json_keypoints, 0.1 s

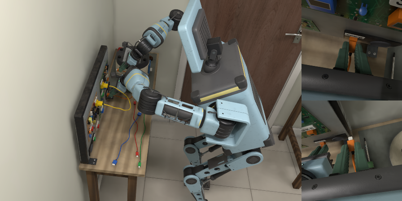R 600 -201 199, 61 1 -79, 0 -100 -1, 13. L 637 -91 96, 60 0 -80, 1 -100 1, 13. Base. Camera 372 1161 1248, 2 -73 -68, -99 -9 7
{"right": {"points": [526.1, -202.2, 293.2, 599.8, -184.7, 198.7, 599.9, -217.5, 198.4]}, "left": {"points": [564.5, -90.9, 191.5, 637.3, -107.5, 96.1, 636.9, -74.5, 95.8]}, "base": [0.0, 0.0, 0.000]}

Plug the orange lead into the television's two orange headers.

{"right": {"points": [525.9, -202.1, 293.4, 599.6, -191.0, 198.8, 599.6, -211.0, 198.6]}, "left": {"points": [563.0, -90.6, 191.4, 635.8, -112.8, 96.1, 635.4, -68.9, 95.7]}, "base": [-0.2, 0.1, 0.000]}
